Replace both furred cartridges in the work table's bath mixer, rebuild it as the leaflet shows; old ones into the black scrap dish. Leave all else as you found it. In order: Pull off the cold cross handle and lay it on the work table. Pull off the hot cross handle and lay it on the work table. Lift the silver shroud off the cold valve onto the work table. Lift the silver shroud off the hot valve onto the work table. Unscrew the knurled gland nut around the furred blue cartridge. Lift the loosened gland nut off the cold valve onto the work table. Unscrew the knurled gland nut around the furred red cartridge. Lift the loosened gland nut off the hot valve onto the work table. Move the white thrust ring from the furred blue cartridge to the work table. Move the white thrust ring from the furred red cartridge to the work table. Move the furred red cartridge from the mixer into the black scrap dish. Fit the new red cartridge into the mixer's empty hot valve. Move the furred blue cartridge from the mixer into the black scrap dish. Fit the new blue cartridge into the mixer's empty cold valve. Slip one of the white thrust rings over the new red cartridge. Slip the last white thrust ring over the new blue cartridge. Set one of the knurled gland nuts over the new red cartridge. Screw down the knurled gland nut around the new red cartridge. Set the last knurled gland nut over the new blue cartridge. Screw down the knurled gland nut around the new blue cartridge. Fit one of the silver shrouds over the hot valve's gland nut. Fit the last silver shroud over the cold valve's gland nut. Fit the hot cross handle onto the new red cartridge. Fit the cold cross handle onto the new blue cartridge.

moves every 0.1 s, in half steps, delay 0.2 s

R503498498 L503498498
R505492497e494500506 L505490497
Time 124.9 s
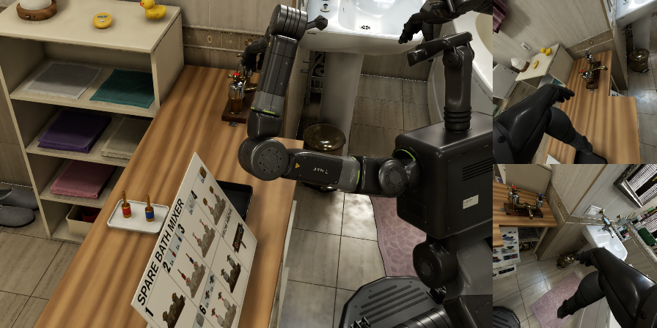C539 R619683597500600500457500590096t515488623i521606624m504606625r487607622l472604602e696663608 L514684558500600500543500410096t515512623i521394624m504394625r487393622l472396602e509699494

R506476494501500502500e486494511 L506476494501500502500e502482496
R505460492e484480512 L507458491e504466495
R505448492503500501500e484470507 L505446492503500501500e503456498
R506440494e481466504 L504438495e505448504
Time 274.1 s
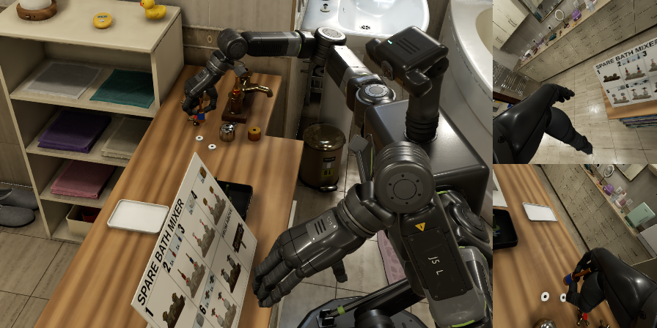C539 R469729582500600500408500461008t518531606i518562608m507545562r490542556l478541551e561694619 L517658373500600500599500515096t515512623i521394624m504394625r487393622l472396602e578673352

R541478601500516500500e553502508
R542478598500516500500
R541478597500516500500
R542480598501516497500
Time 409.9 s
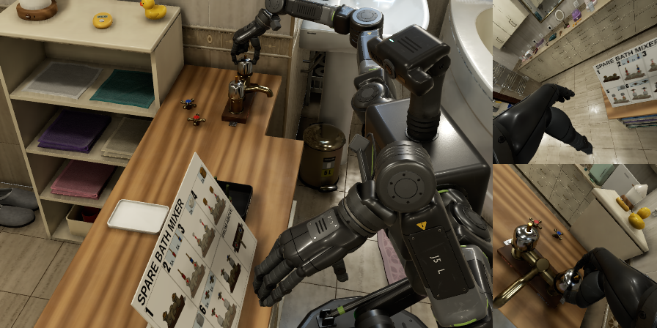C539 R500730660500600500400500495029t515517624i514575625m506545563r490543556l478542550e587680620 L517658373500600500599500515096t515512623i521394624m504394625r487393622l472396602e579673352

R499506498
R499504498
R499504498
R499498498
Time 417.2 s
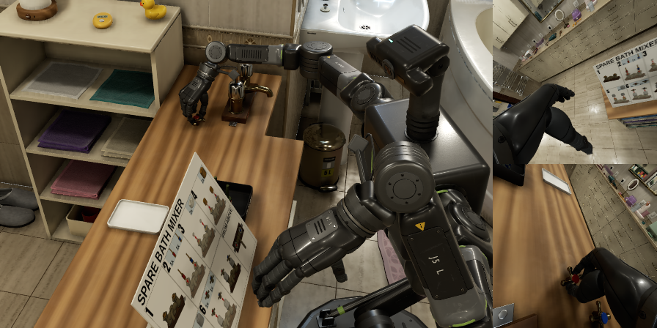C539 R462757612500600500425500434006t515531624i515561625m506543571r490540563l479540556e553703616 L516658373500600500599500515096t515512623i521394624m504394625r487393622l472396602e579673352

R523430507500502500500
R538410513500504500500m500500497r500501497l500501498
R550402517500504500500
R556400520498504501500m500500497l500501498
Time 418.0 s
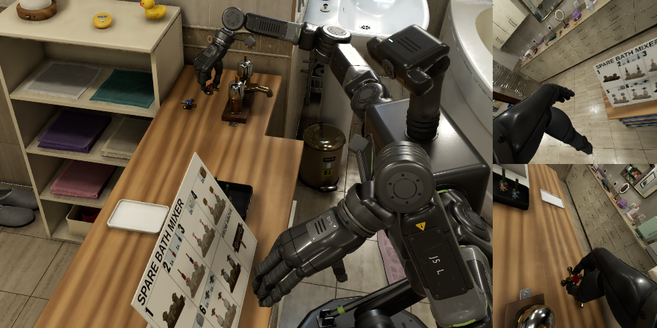C539 R475728617500600500422500437006t515531624i515561626m507544564r490541557l478541552e566692620 L517658373500600500599500515096t515512623i521394624m504394625r487393622l472396602e579673352

R569458526499506498500e557474501
R553488519e550478498
R530510512500502500500
R511518503
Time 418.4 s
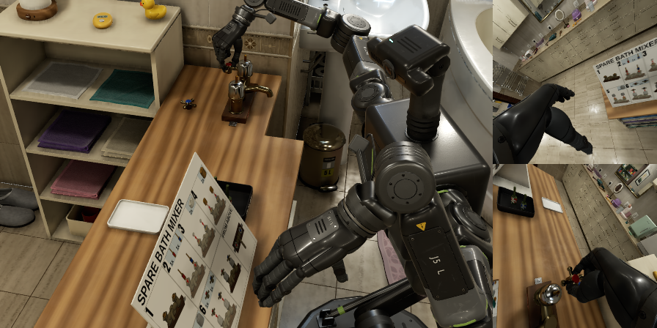C539 R489714623500600500419500441007t515531624i515561626m507545563r490542556l478542551e578684620 L517658373500600500599500515096t515512623i521394624m504394625r487393622l472396602e579673352

hold
hold
R499498498
hold
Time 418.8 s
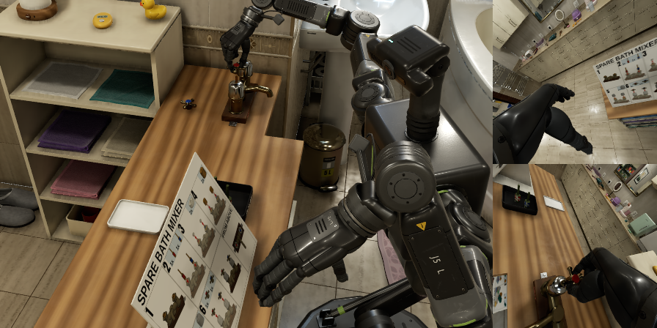C539 R493716625500600500419500442007t515531624i515561626m507545562r490542556l478542551e583682620 L517658373500600500599500515096t515512623i521394624m504394625r487393622l472396602e578673352

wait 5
R501502497
R501506497
R502508499
R500508500
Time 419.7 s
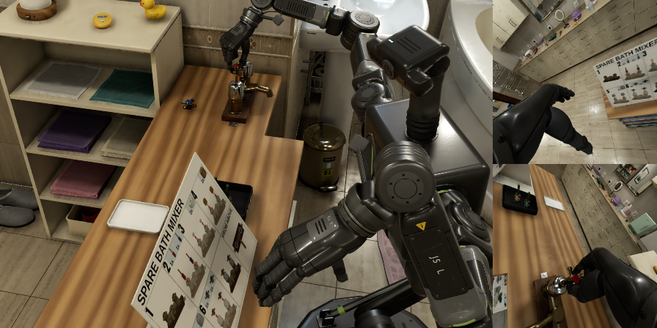C539 R493717625500600500419500442007t515531624i515561626m507545562r490542556l478542551e583682620 L517658373500600500599500515096t515512623i521394624m504394625r487393622l472396602e578673352

R499506498
R501504497
R501504497
R500504500
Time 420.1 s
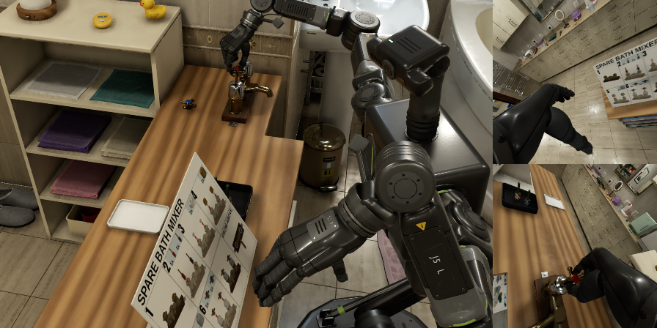C539 R493719625500600500419500442007t515531624i515561626m507545562r490542556l478542551e583682620 L517658373500600500599500515096t515512623i521394624m504394625r487393622l472396602e578673352

R500498500
hold
hold
hold
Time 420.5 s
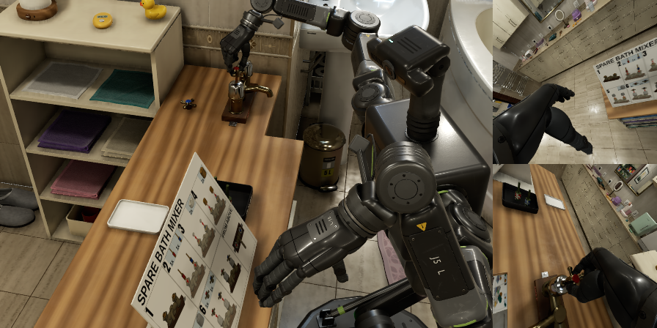C539 R493719625500600500419500442007t515531624i515561626m507545562r490542556l478542551e584682620 L517658373500600500599500515096t515512623i521394624m504394625r487393622l472396602e578673352

Rt502512497r500501500
hold
hold
hold
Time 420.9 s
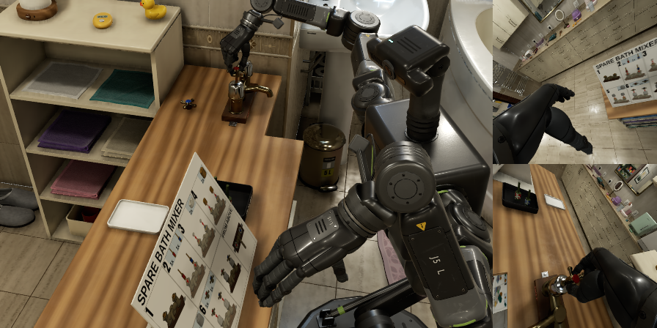C539 R493719625500600500419500442007t515531624i515561626m507545562r490543556l478542551e584682620 L517658373500600500599500515096t515512623i521394624m504394625r487393622l472396602e578673352

R498498501
hold
R496498498
R497498495
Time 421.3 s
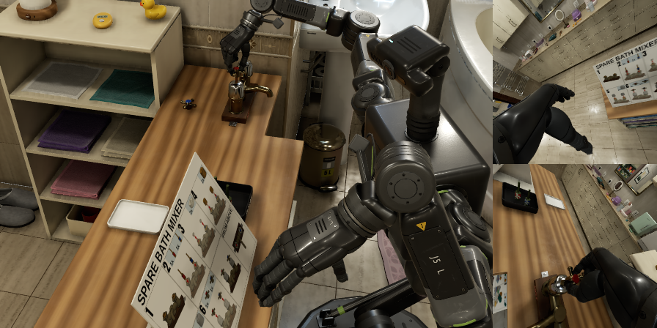C539 R493719625500600500419500442007t516531624i515561626m507545562r490543556l478542551e583682620 L517658373500600500599500515096t515512623i521394624m504394625r487393622l472396602e578673352

R500498493
hold
R502500496
R503500498
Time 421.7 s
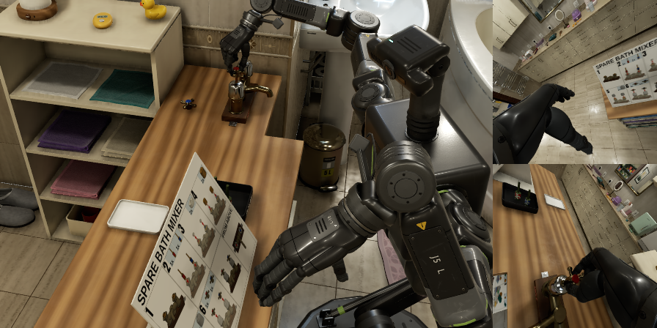C539 R493719625500600500419500442007t516531624i515560625m507545562r490543556l478542551e583682620 L517658373500600500599500515096t515512623i521394624m504394625r487393622l472396602e578673352

R503498501
R501498502
R499498503
R497498502
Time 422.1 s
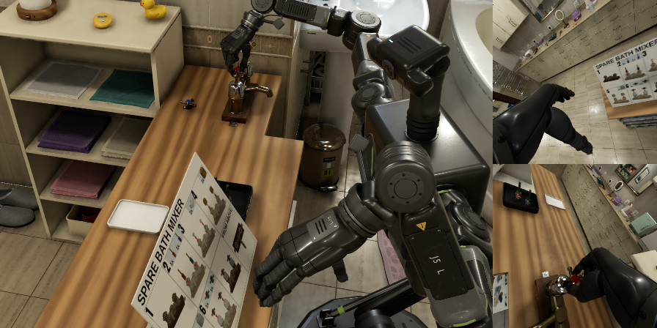C539 R494719625500600500419500442007t516531624i515560625m507545562r490543556l478542551e584682620 L517658373500600500599500515096t515512623i521394624m504394625r487393622l472396602e578673352

hold
hold
R500498496
R500500496
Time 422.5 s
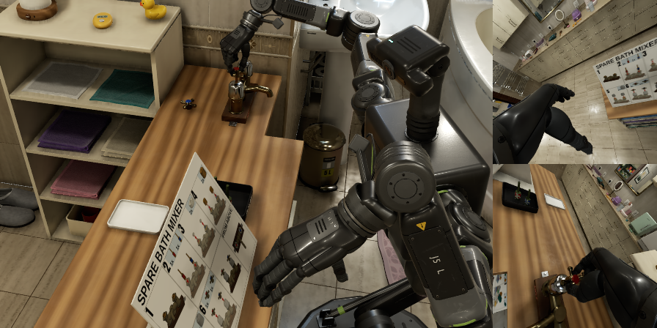C539 R493720625500600500419500442007t516531624i515560625m507545562r490543556l478542551e583682620 L517658373500600500599500515096t515512623i521394624m504394625r487393622l472396602e578673352

R501502497
R499504498
R499504498
R499506498
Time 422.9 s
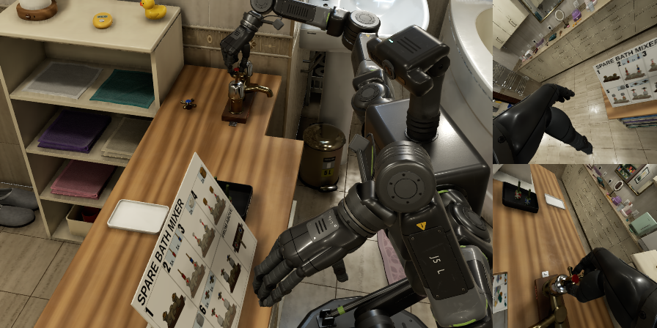C539 R493720625500600500419500442007t516531624i515560625m507545562r490543556l478542551e584682620 L517658373500600500599500515096t515512623i521394624m504394625r487393622l472396602e578673352

R501508497
R501510497
R499508498
R499508498
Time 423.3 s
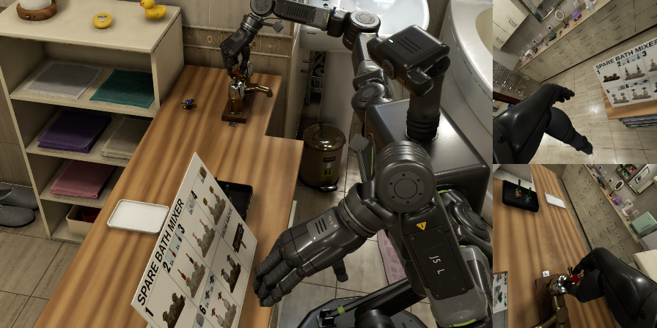C539 R493722625500600500419500442007t516531624i515560625m507545562r490543556l478542551e584682620 L517658373500600500599500515096t515512623i521394624m504394625r487393622l472396602e578673352

R499506498
R499504498
R499504498
R499504498
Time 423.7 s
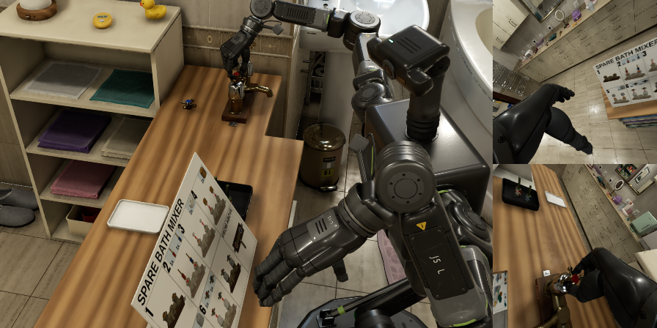C539 R493724625500600500419500442007t516531624i516560625m507545562r490543556l478542551e584682620 L517658373500600500599500515096t515512623i521394624m504394625r487393622l472396602e578673352

R499504498
R499506498
R499498498
hold
Rt500513496i502488496
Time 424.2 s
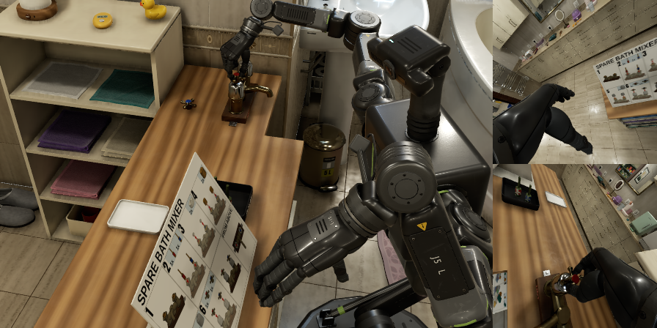C539 R493725625499600500419499442007t516531624i516560625m507545562r490543556l478542551e584682620 L517658373500600500599500515096t515512623i521394624m504394625r487393622l472396602e578673352

hold
hold
hold
Rt500508498i501492498
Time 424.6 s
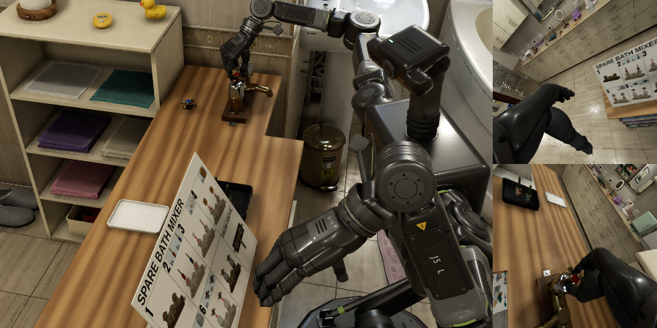C539 R493724625500600500419500442007t516531624i516560625m507545562r490543556l478542551e584682620 L517658373500600500599500515096t515512623i521394624m504394625r487393622l472396602e578673352

Rt500502500i500498500
Rt500499500i500501500
Rt500499500i500501500
Rt500499500i500502500
Rt500498500i500503500
Rt500494500i500508500m500500502r500499502l500499501
Rt500491500i500510500m500499507r500500504l501497503
Rt500495500m500499506r500499504l500499504
Rm500500506r500497504l500499503
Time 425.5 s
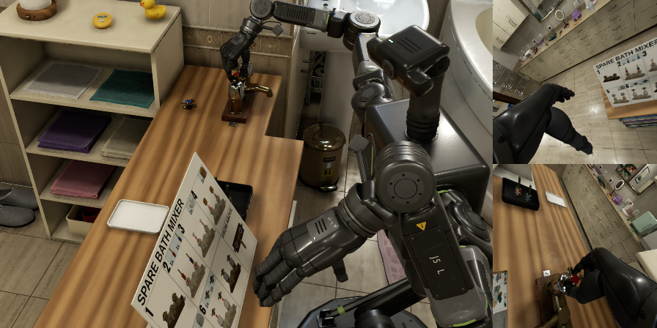C539 R493725625500600500419500442014t515526625i515565626m507545563r490543556l478542551e584682620 L517658373500600500599500515096t515512623i521394624m504394625r487393622l472396602e578673352

Rm500500505r500498504l501499506
Rm500500505r500498503
Rr500500502
Rr500500502
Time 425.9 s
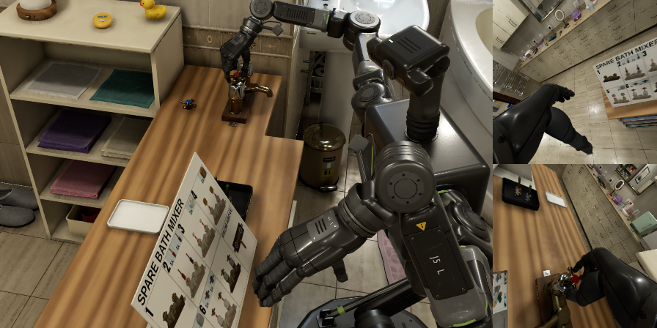C539 R493725625500600500419500442023t515521625i515573626m507544571r490540562l478539556e584682620 L517658373500600500599500515096t515512623i521394624m504394625r487393622l472396602e578673352

R500494500
R502484499
R501470497r500501501
R499448498
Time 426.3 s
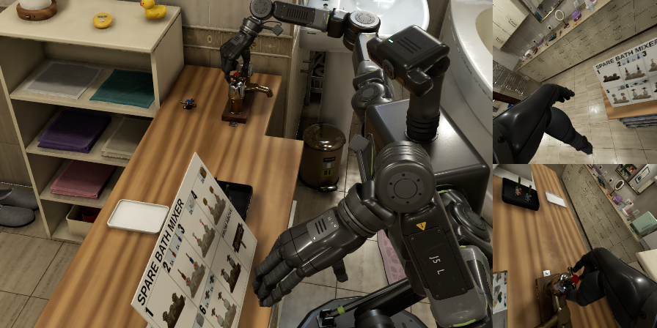C539 R493724625500600500419500442023t515521625i515573626m507544574r490540565l479539559e584682620 L517658373500600500599500515096t515512623i521394624m504394625r487393622l472396602e578673352

R496438500500502500500
R483450503500504500500
R465474507499508498500
R441504514501514497500
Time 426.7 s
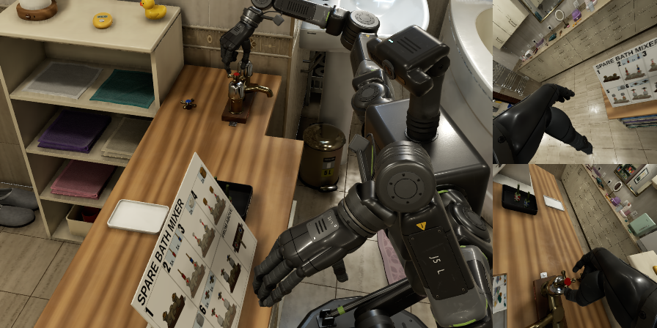C539 R493715625500600500419500442023t515521625i515573626m507544574r490540566l479539559e583682620 L517658373500600500599500515096t515512623i521394624m504394625r487393622l472396602e578673352

R425528519502516499500
R421550519501518502500
R422564518501518502500
R427574518501516502500
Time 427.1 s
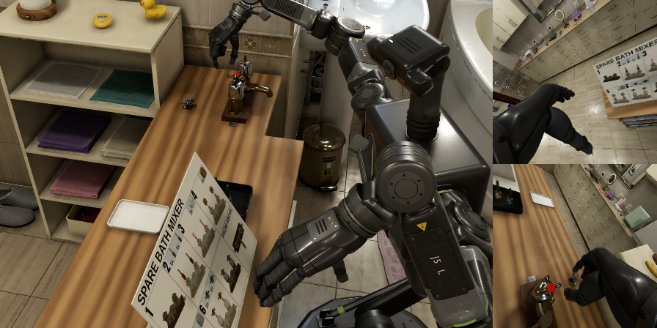C539 R482715628501600500414500449023t515521625i515573626m507544574r490540566l479539559e570688620 L517658373500600500599500515096t515512623i521394624m504394625r487393622l472396602e578673352

R433578517501514502500
R436582517503516501500
R438580516503514501500
R447572513503512501500
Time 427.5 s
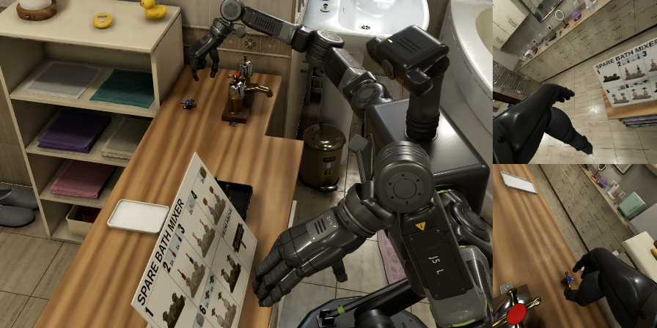C539 R466730632500600499409500460023t515521625i515573626m507544574r490540566l479539559e557697618 L517658373500600500599500515096t515512623i521394624m504394625r487393622l472396602e578673352

R461560509503510501500
R478542506
R492526502501502502500
R500512500
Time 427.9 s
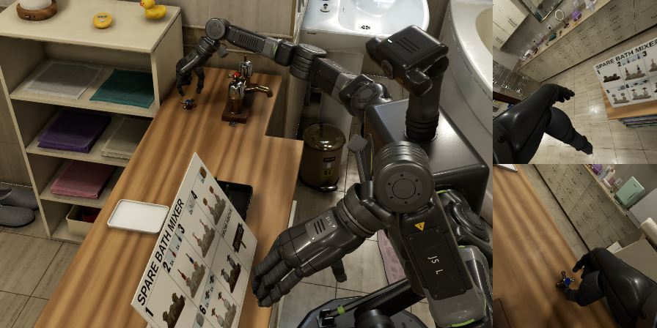C539 R455746635501600500405501468023t515521625i515573626m507544574r490540566l479539559e546705613 L516658373500600500599500515096t515512623i521394624m504394625r487393622l472396602e578673352

hold
hold
hold
hold
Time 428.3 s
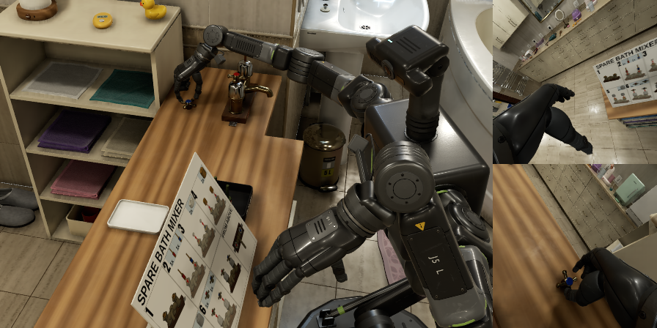C539 R454750635500600500405500469023t515521625i515573626m507544574r490540566l479539559e545706612 L517658373500600500599500515096t515512623i521394624m504394625r487393622l472396602e578673352

R500508500500502500500t500505500i500495500
R498522501500506500500t500504499i500496499
R498530501t500509498i500491498m500500498r500500498l500501499
R500528500t500501500i500499500m499500500r500499500l500501500
R502518499t500504500i500496500m499500500r500500499
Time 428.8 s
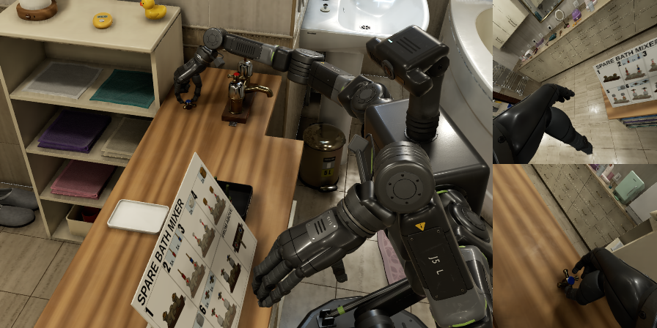C539 R454753635500600500404500471017t515525624i516569625m507544574r490540566l479539559e545707612 L517658373500600500599500515096t515512623i521394624m504394625r487393622l472396602e578673352

Rt500507499i501493499m500500497r500501498l500500498
Rt499500500i499500500m500500501r500500501l500499500
hold
Rt500496501i499504501m500500502
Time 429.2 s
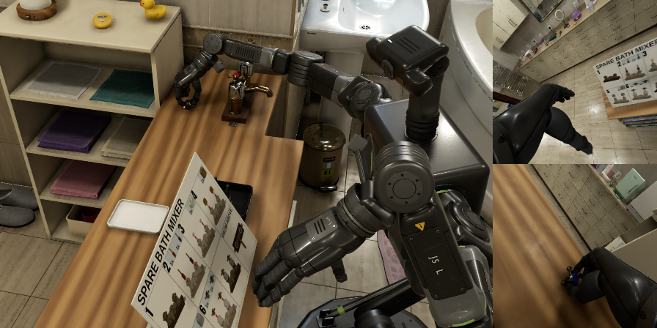C539 R454757635500600500404500472008t515530624i516563625m506544572r490541564l479540558e545709611 L516658373500600500599500515096t515512623i521394624m504394625r487393622l472396602e578673352

Rt500501500i500499500
Rt500504500i500495500
Rt500505500
Rt500504500i500495500
Rt500501500i500498500
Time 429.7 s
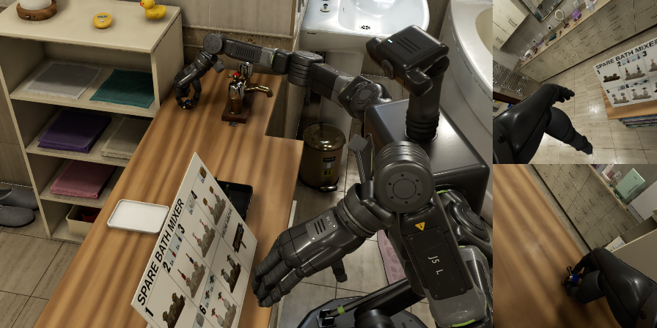C539 R454757635500600500404500471010t515529624i515565625m506543574r490540566l478539559e545709611 L516658373500600500599500515096t515512623i521394624m504394625r487393622l472396602e578673352

Rt501505498i501494498m500500499r500500499
Rt501510497i502489497m500500497r500500497l501501498
Rt501513496i502488496
R502494499m500500497r500500497l501501497
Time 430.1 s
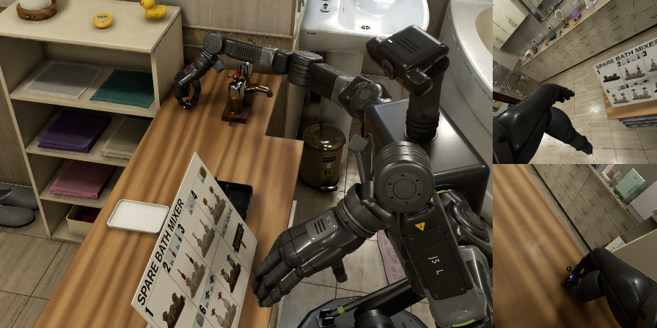C539 R454757635500600500404500471007t515531624i515562625m506544573r490540566l478539559e545709611 L516658373500600500599500515096t515512623i521394624m504394625r487393622l472396602e578673352

R502484499i502488496m500500497r500500497
R504468500500502500500t501509498i501492498m500500497r500500497l500500498
R517452506500512500500t501506499i500495499m500500497r500500497l500500498
R531442514500522500500m500500497l500500498
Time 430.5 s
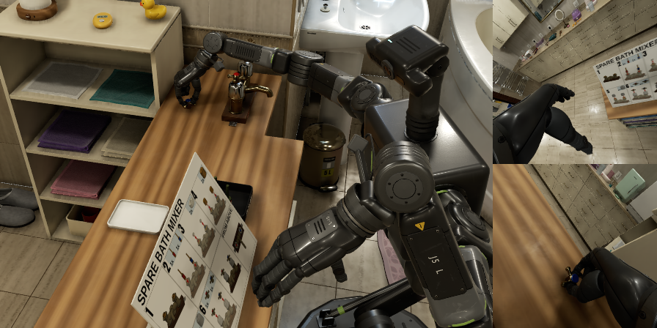C539 R454755636500600500404500472006t515531624i516561625m506544569r490540562l479540556e545708611 L516658373500600500599500515096t515512623i521394624m504394625r487393622l472396602e578673352

R545442520500530500500t501507498i501493498m500500497r500501498l500501498
R550448521500536500500t501508498i501492497
R551452523500538500500t502510498i502490497m500501498r500501498l500501498
R551452523500538500500t502511497i502489497m500501498
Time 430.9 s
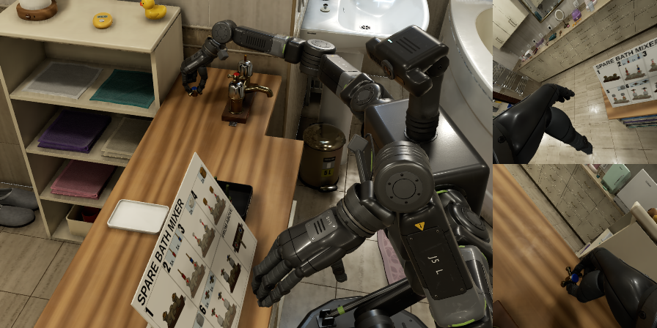C539 R460744639500600500401500489007t515531624i515562626m507544566r490540559l479541553e554702616 L516658373500600500599500515096t515512623i521394624m504394625r487393622l472396602e578673352

R551450523500538500500t502512496i502488496m500501498r500501498
R551450523500538500500t501513496l500501499e556446504
R552450525500538500500r499501499e554454501
R552450525500538500500r499501499e547454497
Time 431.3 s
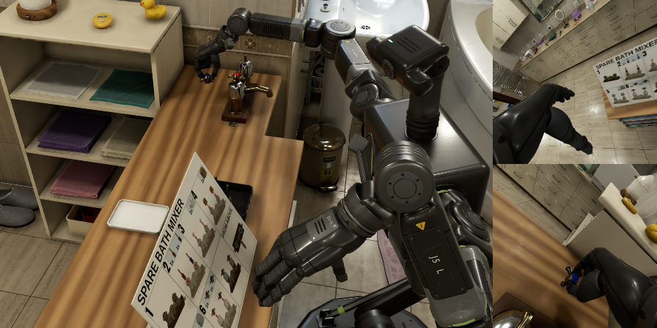C539 R471735644500600500401500517007t515532624i516561625m507545563r490541557l478541551e568689620 L517658373500600500599500515096t515512623i521394624m504394625r487393622l472396602e578673352

R551452523500538500500
R550454521500538500500
R551450523500538500500
R549452524500538500500
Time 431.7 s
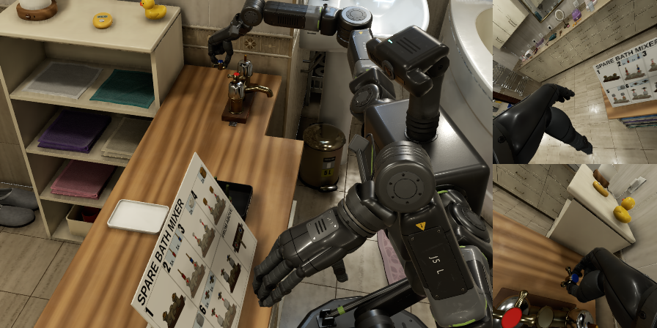C539 R482725650500600500410500544007t515532624i516561625m507545563r490542556l478542551e578679619 L517658373500600500599500515096t515512623i521394624m504394625r487393622l472396602e578673352

R549454524499538498500
R549460524499538498500
R548474523500536500500
R545488520500534500500
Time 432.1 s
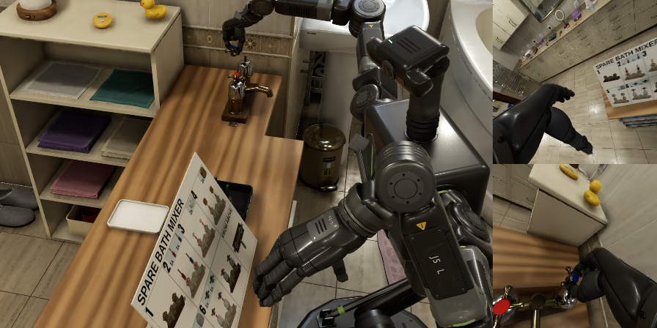C539 R492716655500600500426500567007t515532624i516561625m507545563r490542556l478542551e586670617 L517658373500600500599500515096t515512623i521394624m504394625r487393622l472396602e578673352

R531504514500524500500
R516516507
R505514501502504499500
Rt503512496r500501500
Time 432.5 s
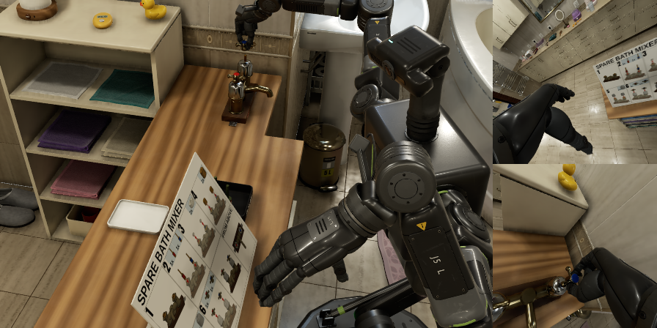C539 R500715659500600500441500581007t515532624i516561625m507545563r490542556l478542551e590665615 L517658373500600500599500515096t515512623i521394624m504394625r487393622l472396602e578673352

hold
hold
hold
R499498498
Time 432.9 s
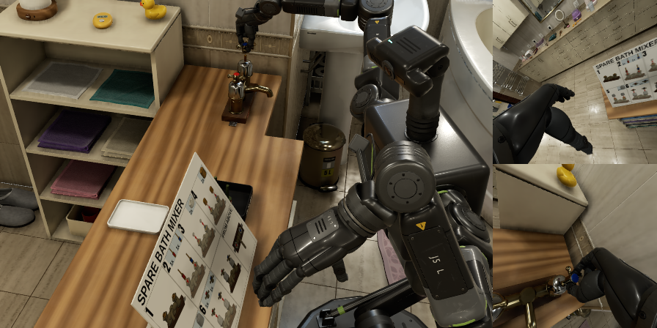C539 R501716659500600500442500581007t516532624i516561625m507545563r490543556l478542551e591665615 L517658373500600500599500515096t515512623i521394624m504394625r487393622l472396602e578673352

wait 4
R499498498
hold
hold
hold
R500500500
R500504500t501512496
R500506500
R500506500
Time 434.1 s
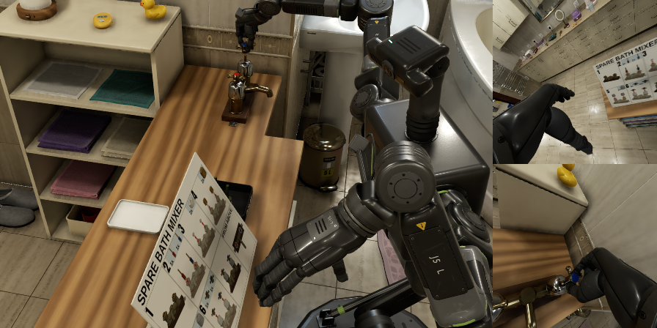C539 R501717660500600500442500581007t516532624i516561625m507545563r490543556l478542551e590665615 L517658373500600500599500515096t515512623i521394624m504394625r487393622l472396602e578673352

R502506499
R501506497
R499504498
R499502498
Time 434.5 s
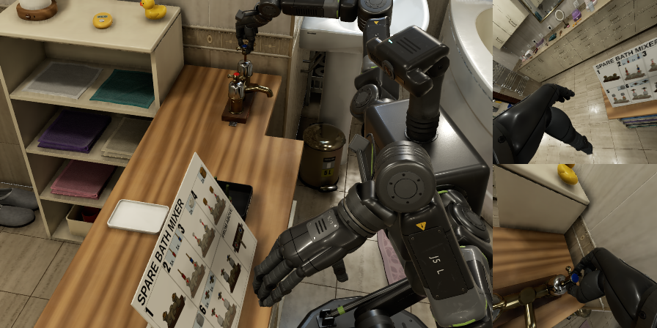C539 R501719660500600500442500581007t516532624i516561625m507545563r490543556l478542551e590665615 L517658373500600500599500515096t515512623i521394624m504394625r487393622l472396602e578673352

R500502500
R502504499
R499508498
R499508498
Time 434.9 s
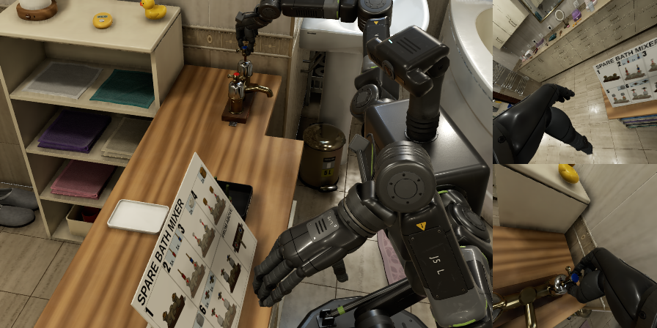C539 R501720660500600500442500581007t516531624i516561625m507545563r490543556l478542551e590665615 L517658373500600500599500515096t515512623i521394624m504394625r487393622l472396602e578673352

R499508498
R499508498
R499508498
R499508498
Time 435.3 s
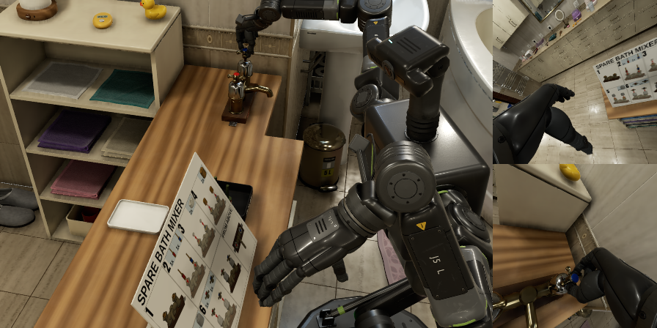C539 R501722660500600500442500581007t516531624i516561625m507545563r490543556l478542551e590666615 L517658373500600500599500515096t515512623i521394624m504394625r487393622l472396602e578673352

R499508498
R499506498
R500504500
R500502500
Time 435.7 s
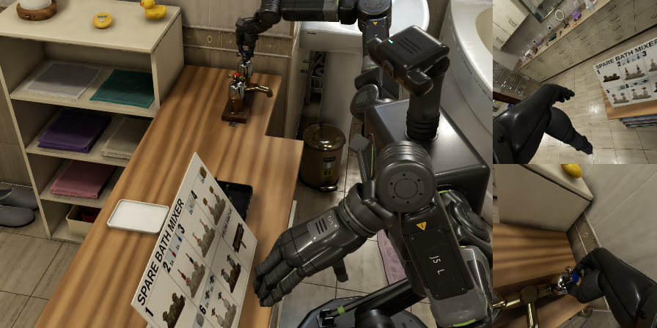C539 R501724660500600500442500581007t515531624i516561625m507545563r490543556l478542551e590666615 L517658373500600500599500515096t515512623i521394624m504394625r487393622l472396602e578673352

R499502498
hold
hold
R499498498
hold
